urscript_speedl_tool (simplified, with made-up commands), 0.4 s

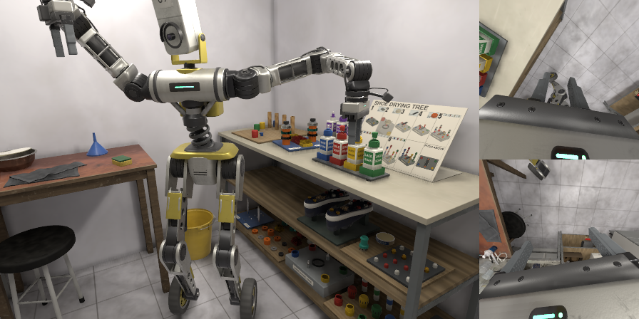R -485 -58 904, 0 100 0, 69 0 -72, 110. L 353 239 940, 0 100 0, -62 0 -78, 36. Base. Camera 1231, -1 30 96, 100 4 0

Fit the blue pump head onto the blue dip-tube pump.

right: speedl(in_tool([0.000, -0.001, 0.000, 0.00, 0.00, 0.00]), a=5)
right: rq_move(0)
left: speedl(in_tool([0.000, 0.000, 0.000, 0.00, 0.00, 0.00]), a=5)
left: rq_move(172)
set_base([-0.261, 0.000, 0.001])
